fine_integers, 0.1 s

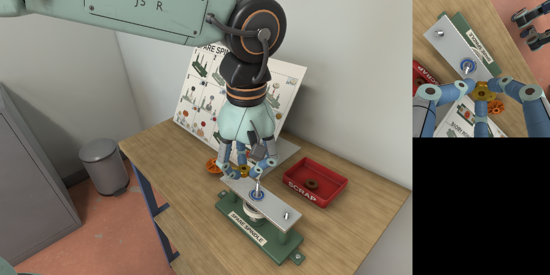R 429 -174 160, -1 1 -100, -40 92 1, 21, tips 0 -18 145, 16 9 145, -17 9 146. Base. Camera 183 -404 486, 47 65 -59, 77 -63 -9
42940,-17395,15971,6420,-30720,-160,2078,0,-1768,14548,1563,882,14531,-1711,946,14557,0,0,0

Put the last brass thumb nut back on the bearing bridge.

43507,-22679,16008,8515,-30158,-121,594,0,-542,13955,82,152,13733,-101,50,13670,1,-14,0
